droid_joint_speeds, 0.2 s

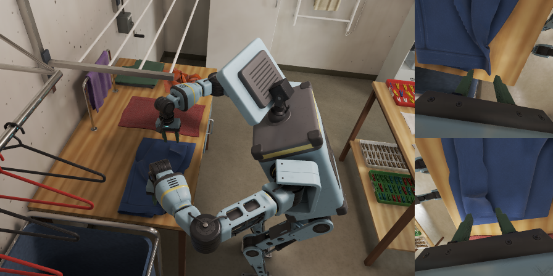R joints 115 26 -87 77 93 -95 -39, 571 -153 868, -14 1 -99, 99 0 -14, 51. L joints 113 42 -87 98 85 -89 -34, 536 217 861, 1 0 -100, -100 0 -1, 46. Torso joints 370. Base. Camera 321 992 1994, 5 -73 -69, -99 -12 6

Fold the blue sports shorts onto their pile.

[-0.15, -0.18, -0.03, -0.44, 0.06, -0.06, -0.25, 0.54, -0.13, -0.01, -0.06, 0.09, -0.12, 0.08, 0.10, 0.58, 0.000, 0.000, 0.000, 0.00]
